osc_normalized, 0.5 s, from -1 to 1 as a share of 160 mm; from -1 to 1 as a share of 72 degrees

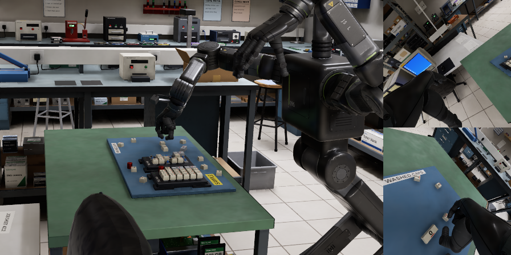R 465 -300 37, -4 11 -99, 30 -95 -12, 12, tips 17 28 106, 18 66 107, 7 43 74, -10 40 66, -21 39 59. L 419 442 412, 0 0 -100, -100 0 0, 96, tips 15 12 123, 21 -106 124, 4 -106 125, -13 -107 122, -28 -104 102. Base. Camera 909 1575 589, -27 -93 -25, -96 27 4

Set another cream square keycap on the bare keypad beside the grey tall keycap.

[0.009, -0.118, -0.119, 0.006, 0.000, -0.095, 0.76, 0.000, 0.000, 0.000, 0.000, 0.000, 0.000, 0.000, 0.000, 0.000, 0.000, 0.000, 0.000, 0.000, 0.000, 0.000, 0.001, -0.002, 0.001, 0.000, 0.000, 0.000, -1.00, 0.000, 0.000, 0.000, 0.000, 0.000, 0.000, 0.000, 0.000, 0.000, 0.000, 0.000, 0.000, 0.000, 0.000, 0.000, 0.000, 0.000, 0.000]
